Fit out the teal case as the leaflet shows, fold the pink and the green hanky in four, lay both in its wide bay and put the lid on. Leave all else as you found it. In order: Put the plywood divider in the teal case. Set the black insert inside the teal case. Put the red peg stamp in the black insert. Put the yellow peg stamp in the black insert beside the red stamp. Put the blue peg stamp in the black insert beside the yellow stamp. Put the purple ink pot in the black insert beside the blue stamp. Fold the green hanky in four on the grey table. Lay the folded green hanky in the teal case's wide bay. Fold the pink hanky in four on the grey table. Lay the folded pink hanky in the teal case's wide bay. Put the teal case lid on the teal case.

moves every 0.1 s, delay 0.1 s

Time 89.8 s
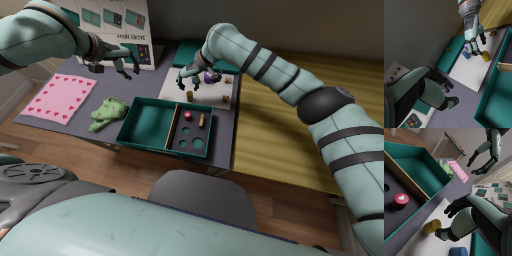C566 R491601337500600500401500517037t513514604i518564605m503564605e570567289 L444581337500600500446500416020t513477604i518445605m504445605e372536273 E513554

R501516498
R501514498
R501509499
R501505499
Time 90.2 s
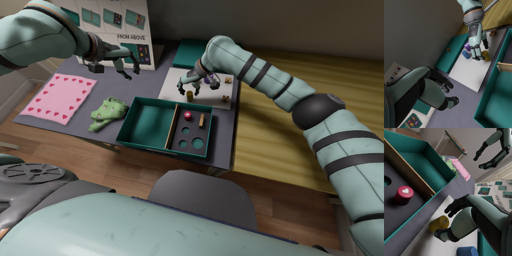C566 R491609337500600500401500517040t512513604i518566605m503566605e569571288 L444581337500600500446500416020t513477604i518445605m504445605e372536273 E513554

hold
hold
hold
Rt500506500i500495500m500495500
hold
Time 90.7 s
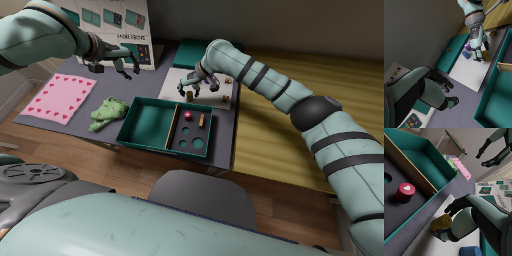C566 R491611337500600500401500517040t512513604i518566605m503566605e569572288 L444581337500600500446500416020t513477604i518445605m504445605e372536273 E513554

Rm500495500
Rt500504500i500496500m500495500
Rt500504500i500496500m500495500
Ri500496500m500495500
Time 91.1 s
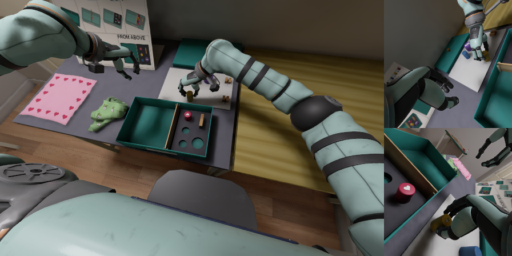C566 R491611337500600500401500517028t513519604i518561605m503560605e569572288 L444581337500600500446500416020t513477604i518445605m504445605e372536273 E513554

Rt500504500i500496500m500494500
Rt500499500i500496500m500500499
Rt500501500i499500500m500499499
Rt501510498i499496499m500496499
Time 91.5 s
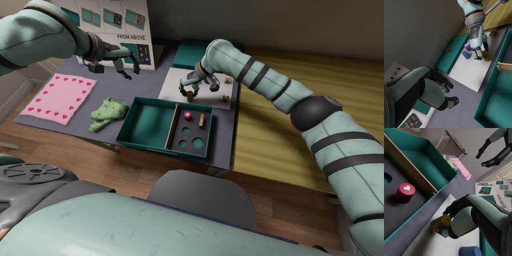C566 R491610337500600500401500517023t513520605i518556605m503556606e569572288 L444581337500600500446500416020t513477604i518445605m504445605e372536273 E513554

Rt502519494i499491497m500493498
Rt501517495
R500496499t501516495i500490497m501493497
R500491499
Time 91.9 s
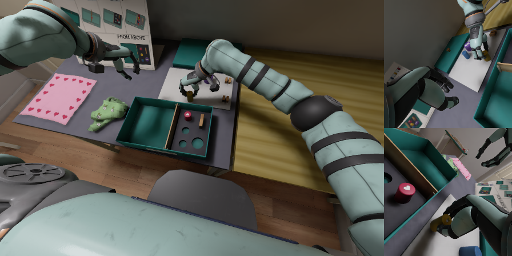C566 R491611337500600500401500517021t513523604i517556605m503556606e569572288 L444581337500600500446500416020t513477604i518445605m504445605e372536273 E513554

R501484498m501493498
R501475498
R500470496
R500469491
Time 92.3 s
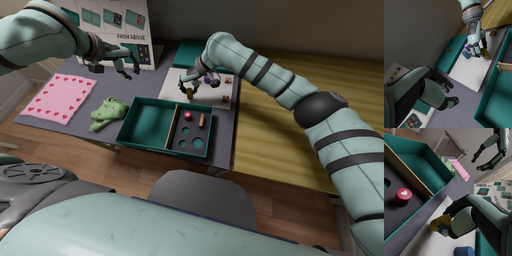C566 R491604337500600500401500517021t513523604i518556605m504556606e569568289 L444581337500600500446500416020t513477604i518445605m504445605e372536273 E513554

R499473481
R497481468t500517495m500492497
R496489458t501519494i499488497
R495495451500501500500t501521493i499487496m500491497
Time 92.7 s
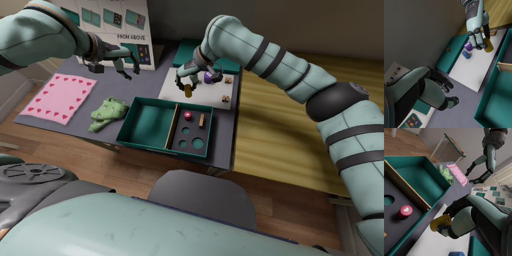C566 R490593329500600500401500517021t513523604i518556605m503556606e574563289 L444581337500600500446500416020t513477604i518445605m504445605e372536273 E513554

R495499449t501522492i499486495e511506494
R495502450
R496508457
R497515468
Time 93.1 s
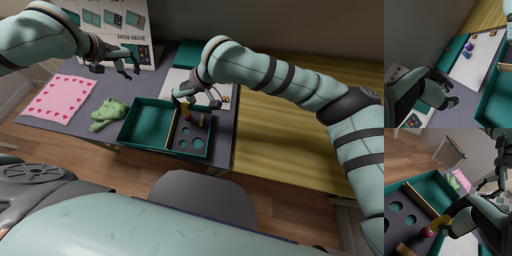C566 R487593308500600501402500518020t513523604i517555605m503555606e579565287 L444581337500600500445500416020t513477604i518445605m504445605e371537274 E513554

R498520481499500500500
R499523491
R500521496t500515495i500491497m501493497
R501514498t500515496
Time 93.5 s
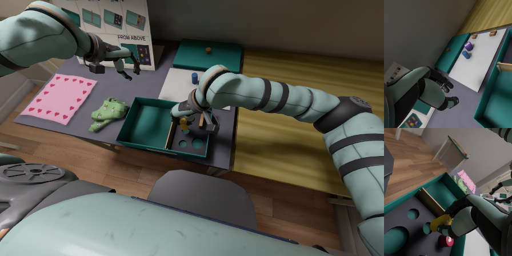C566 R486602299500600500402500518020t513523604i517556605m503556606e580571285 L444581337500600500446500416020t513477604i518445605m504445605e372537274 E513554

R501507499
Ri500491498
hold
hold
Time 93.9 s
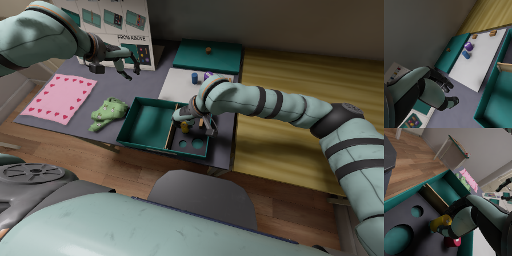C566 R486607299500600500402500518021t512522604i518555605m503555605e580574284 L444581337500600500446500416020t513477604i518445605m504445605e371537274 E513554

R501500499
R501501498501501501500
R501503498
R501505499501500501500
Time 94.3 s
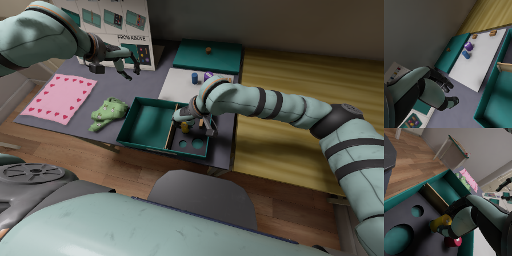C566 R486607299500600500402500519021t512522604i518555605m503555605e581575283 L444581337500600500446500416020t513477604i518445605m504445605e372537274 E513554

R501507499
R501508499
R501506499
R501503498
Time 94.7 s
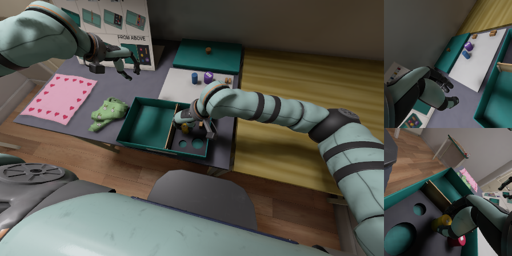C566 R486611299499600501402499519021t512522604i518555605m503555605e581578282 L444581337500600500446500416020t513477604i518445605m504445605e371537274 E513554

R501501498
hold
Rt501517495m500494498
hold
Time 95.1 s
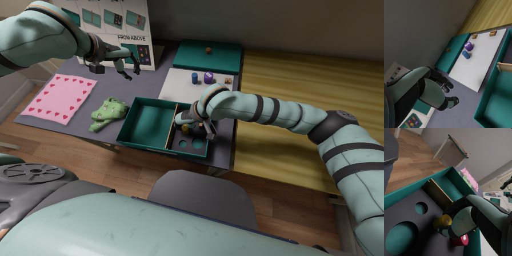C566 R486612299499600501402499519021t512522604i518555605m503555605e581578281 L444581337500600500446500416020t513477604i518445605m504445605e372537274 E513554

hold
hold
R500499499
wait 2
Rt501513497i500494498m501495498
Rt500504499i500498499m500498499
